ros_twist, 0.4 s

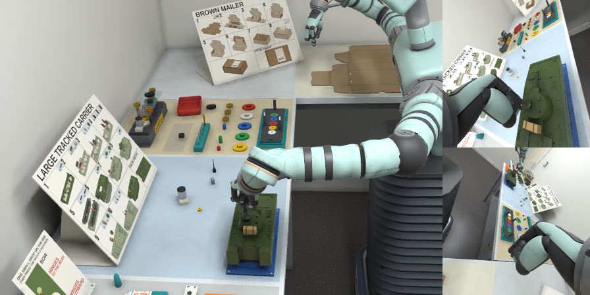R 390 -349 203, 0 0 -100, 53 85 0, 0, tips 18 37 68, 15 40 104, 5 36 62. L 539 501 125, 0 0 -100, -69 73 0, 0, tips 17 -37 67, 14 -44 106, 6 -37 62. Base. Camera 374 1511 919, 17 -84 -52, -98 -15 -9

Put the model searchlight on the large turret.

right_twist: {linear: {x: -0.001, y: -0.001, z: 0.000}, angular: {x: 0.00, y: 0.00, z: 0.00}}
right_gripper: {position: 0.000}
right_thumb: {thumb_x: 0.000, thumb_y: 0.000, thumb_z: 0.000}
right_index: {index_x: 0.000, index_y: 0.000, index_z: 0.000}
right_middle: {middle_x: 0.000, middle_y: 0.000, middle_z: 0.000}
left_twist: {linear: {x: 0.000, y: -0.001, z: 0.013}, angular: {x: 0.00, y: 0.00, z: 0.00}}
left_gripper: {position: 0.000}
left_thumb: {thumb_x: 0.000, thumb_y: 0.000, thumb_z: 0.000}
left_index: {index_x: 0.002, index_y: 0.012, index_z: -0.004}
left_middle: {middle_x: 0.000, middle_y: 0.000, middle_z: 0.000}
cmd_vel: {linear: {x: 0.000, y: 0.000}, angular: {z: 0.000}}
